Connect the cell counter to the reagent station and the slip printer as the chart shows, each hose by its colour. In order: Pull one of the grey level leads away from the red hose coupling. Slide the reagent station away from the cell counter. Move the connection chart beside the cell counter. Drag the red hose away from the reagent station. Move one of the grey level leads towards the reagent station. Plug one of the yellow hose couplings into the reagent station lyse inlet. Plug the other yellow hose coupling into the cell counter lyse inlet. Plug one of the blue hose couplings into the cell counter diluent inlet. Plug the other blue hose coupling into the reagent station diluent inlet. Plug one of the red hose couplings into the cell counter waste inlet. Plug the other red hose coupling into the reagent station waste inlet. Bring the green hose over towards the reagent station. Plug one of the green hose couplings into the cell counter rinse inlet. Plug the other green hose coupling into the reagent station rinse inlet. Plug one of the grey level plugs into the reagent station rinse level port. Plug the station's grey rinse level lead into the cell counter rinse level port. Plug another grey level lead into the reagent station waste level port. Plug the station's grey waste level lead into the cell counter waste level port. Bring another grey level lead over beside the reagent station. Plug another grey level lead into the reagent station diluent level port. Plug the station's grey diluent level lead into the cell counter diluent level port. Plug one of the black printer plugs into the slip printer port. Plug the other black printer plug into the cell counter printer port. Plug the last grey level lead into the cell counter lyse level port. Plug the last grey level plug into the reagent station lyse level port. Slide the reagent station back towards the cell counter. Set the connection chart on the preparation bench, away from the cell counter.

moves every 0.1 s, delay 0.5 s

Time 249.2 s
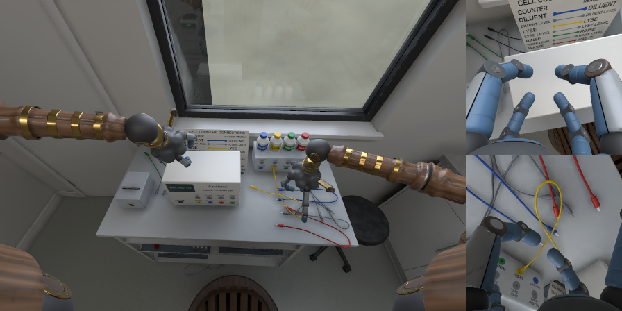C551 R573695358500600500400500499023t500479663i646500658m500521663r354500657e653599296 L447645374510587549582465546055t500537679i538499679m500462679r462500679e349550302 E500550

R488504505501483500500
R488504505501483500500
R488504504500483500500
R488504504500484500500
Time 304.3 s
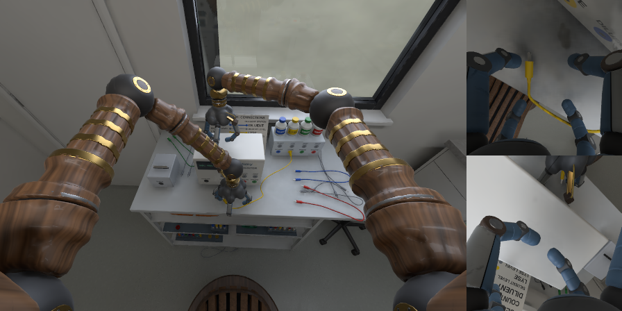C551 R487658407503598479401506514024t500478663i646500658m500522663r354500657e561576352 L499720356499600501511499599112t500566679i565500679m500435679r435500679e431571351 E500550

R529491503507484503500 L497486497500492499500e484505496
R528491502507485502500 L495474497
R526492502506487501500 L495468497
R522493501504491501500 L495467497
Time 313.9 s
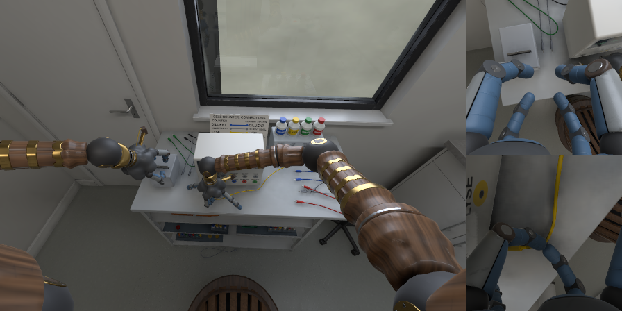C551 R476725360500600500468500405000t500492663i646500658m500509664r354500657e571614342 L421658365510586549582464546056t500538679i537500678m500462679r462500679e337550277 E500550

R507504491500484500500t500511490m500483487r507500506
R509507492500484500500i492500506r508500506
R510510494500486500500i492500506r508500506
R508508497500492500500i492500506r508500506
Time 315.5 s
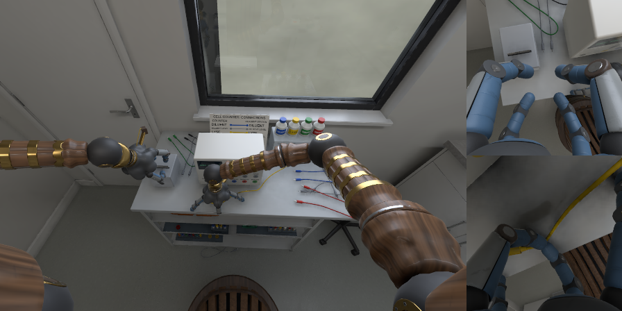C551 R481727354500600500521500402000t500492665i631500669m500507666r370500670e574610344 L421656365510586550582464546056t500538679i537500678m500462679r462500679e338549278 E500550

R497469500500505500500i504500496m500502500 L504477499499496489500e497491483
R494466500500511500500i500499500r496500497e500484506 L504482499499496487500e495498482
R492470502500514500500t500501500 L505484499499496486500e494503482
R490476503500516500500i499500501r501500501 L505485500499495486500e494504483
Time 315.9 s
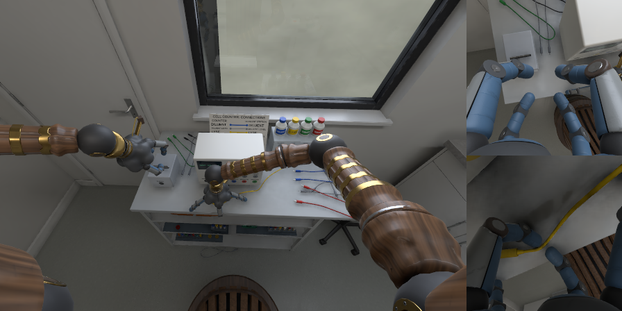C551 R481727353500600500520500402022t500478663i643500660m500520662r359500662e574610343 L423642365511586550580462547056t500538679i537500678m500462679r462500679e339536274 E500550

R488480503500517500500 L505486500498495486500
R486482504499517499500 L506487500498496486500
R485484504499516499500 L506486500498496486500
R484485504500516500500 L506488499498496486500
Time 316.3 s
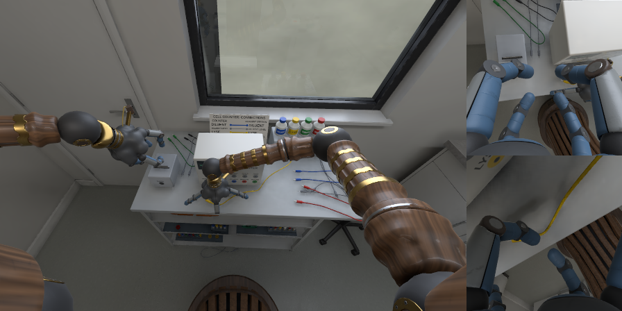C551 R479714354499600500507500400025t500478663i647500657m500522663r353500657e576604346 L425634365524584549569450552056t500538679i537500678m500462679r462500679e337534266 E500550

R481484505501517500500 L507494499498496486500
R481486506500516500500 L508501500497496486500
R486498503500510500500 L507509500497497488500
R493510502500505500500e489505498 L505513499498498490500e495529498
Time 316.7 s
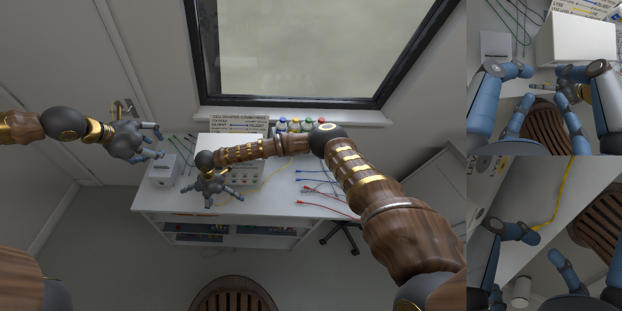C551 R473706356500600499481499402024t500479663i646500658m500522663r354500658e571603347 L427628366538579549553439558056t500538679i537500678m500462679r462500679e335535259 E500550

R498510499 L503509499499499494500
R501503499
R502500498501500501500
R502499499
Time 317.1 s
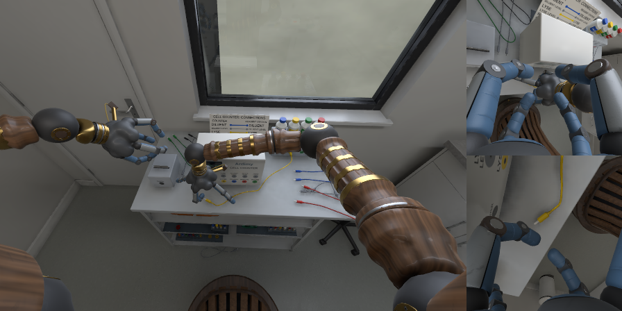C551 R466701358500600499461500408024t500479663i646500658m500522663r354500658e566603347 L430627366549573548538432563056t500538679i537500678m500462679r462500679e333542255 E500550

hold
L501500499
hold
R500506500500501500500
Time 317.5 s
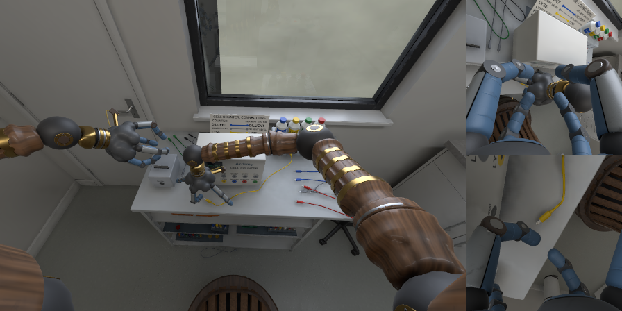C551 R465705358500600500458500409024t500479663i646500658m500522663r354500658e564604346 L431630366554569548532431565056t500538679i537500678m500462679r462500679e332549254 E500550

R499517502500503500500
R498530504500506500500
R498542506500509500500e486523490
R498543504501508500500e485522490
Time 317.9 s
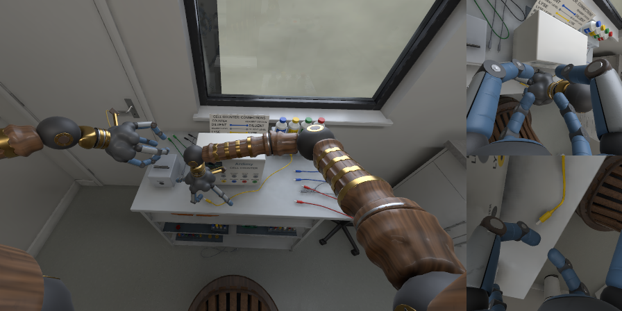C551 R464705358500600500458500409024t500479663i646500658m500522663r354500658e564604346 L431630366554570548532431565056t500538679i537500678m500462679r462500679e332549254 E500550

R500534501501504500500e489518491
R501521499e493511494
hold
R501500499501500501500
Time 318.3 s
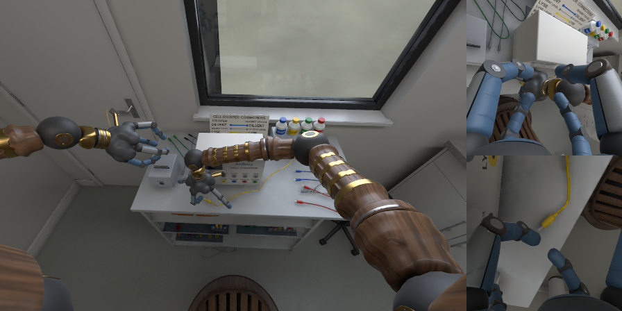C551 R463717361500600499450499413024t500479663i646500658m500522663r354500658e560611344 L431630366553570548532431565056t500538679i537500678m500462679r462500679e332549254 E500550

R501499499
hold
hold
Rt500503500m500498500
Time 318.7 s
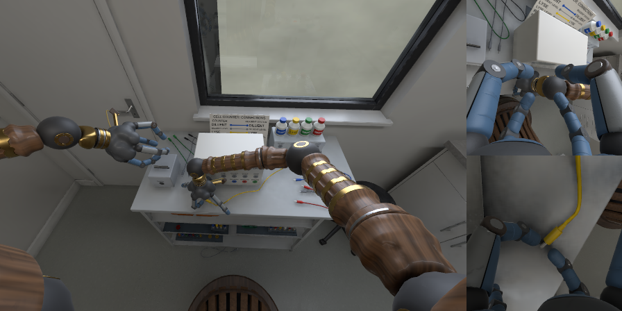C551 R463728361501600499447500415024t500479663i646500658m500522663r354500658e557616341 L431630366553570548532431565056t500538679i537500678m500462679r462500679e332549254 E500550

R501499499t500505500m500495500
Rt500505500
Rt500505500m500495500
Rt500505500m500495500
Rt500505500m500495500
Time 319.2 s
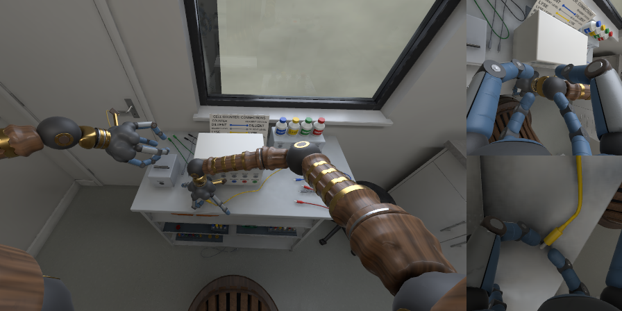C551 R463728361500600500447500415023t500479663i646500658m500522663r354500658e558616341 L431630366554570548532431565056t500538679i537500678m500462679r462500679e332549254 E500550

Rt500505500m500495500
Rt500505500m500495500
Rt500505500m500495500
Rt500502498m500496497
